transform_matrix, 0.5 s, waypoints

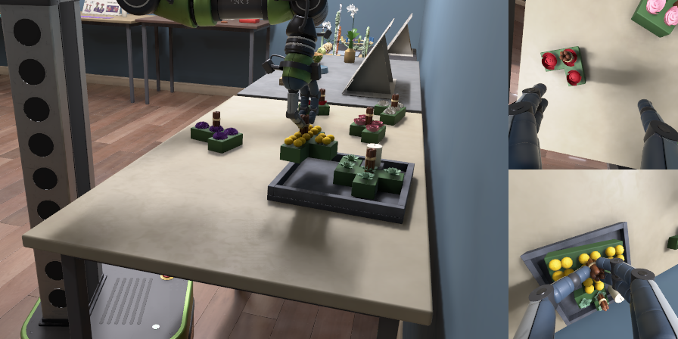R 518 -320 142, 17 24 -96, 50 81 29, 8, tips 0 -12 143, 12 12 145, -12 14 145. L 589 223 144, 9 -1 -100, -12 -99 0, 126, tips 0 75 145, 12 -74 147, -12 -74 147. Base. Camera 372 -1379 435, 4 93 -36, 100 -3 3
right matrix: -0.846 0.505 0.171 0.518 0.533 0.812 0.238 -0.320 -0.019 0.292 -0.956 0.142; gripper: 0.008; thumb: 0.000 -0.012 0.143; index: 0.012 0.012 0.145; middle: -0.012 0.014 0.145
left matrix: 0.989 -0.115 0.093 0.589 -0.114 -0.993 -0.014 0.223 0.094 0.004 -0.996 0.144; gripper: 0.126; thumb: 0.000 0.075 0.145; index: 0.012 -0.074 0.147; middle: -0.012 -0.074 0.147
base: 0.000 0.000 0.000

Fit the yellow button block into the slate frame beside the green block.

right matrix: -0.908 0.396 0.135 0.525 0.418 0.871 0.258 -0.318 -0.016 0.291 -0.956 0.126; gripper: 0.000; thumb: 0.000 0.010 0.130; index: 0.012 -0.006 0.136; middle: -0.012 -0.008 0.135
left matrix: 0.989 -0.115 0.095 0.589 -0.114 -0.993 -0.015 0.223 0.096 0.004 -0.995 0.144
